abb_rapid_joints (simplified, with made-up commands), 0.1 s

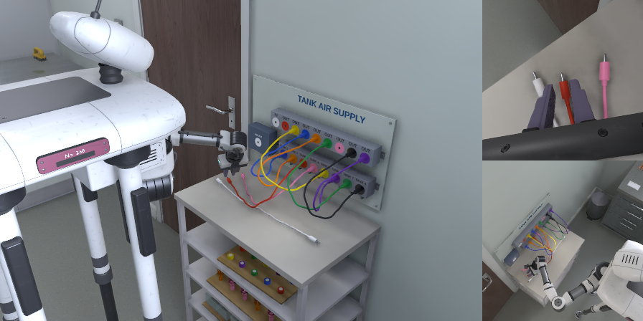R joints -73 89 100 110 -55 -90 -108, 727 249 47, 21 47 -86, 92 -39 1, 22. Torso joints 650. Base. Camera -256 -932 924, 59 66 -47, 75 -66 0
MoveAbsJ [-72.9,88.6,99.9,110.3,-55.1,-89.9,-107.7], v10, fine, tool0;
g_MoveTo 22.0;
Set_torso [650.2];
Set_base [0.0,0.0,0.0];

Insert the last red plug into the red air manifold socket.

MoveAbsJ [-72.6,88.1,101.2,110.0,-54.3,-89.0,-108.4], v60, fine, tool0;
Set_torso [654.6];
Set_base [0.1,0.0,0.0];
